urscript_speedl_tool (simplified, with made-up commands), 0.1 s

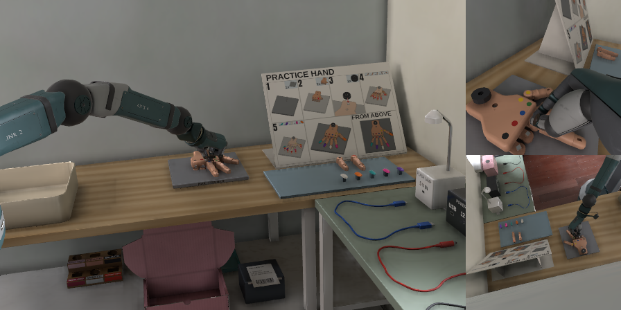R -102 543 1573, -18 82 54, 96 3 28, 0, tips 17 40 123, 17 49 125, 6 44 64. Base. Camera 591, -2 32 95, 100 6 0

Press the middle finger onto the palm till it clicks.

speedl(in_tool([0.011, -0.001, -0.016, 0.00, 0.00, 0.00]), a=5)
rq_move(255)
set_thumb([-0.006, 0.021, 0.011])
set_index([-0.008, -0.015, 0.003])
set_middle([0.000, 0.000, 0.000])
set_base([0.000, 0.000, 0.00])
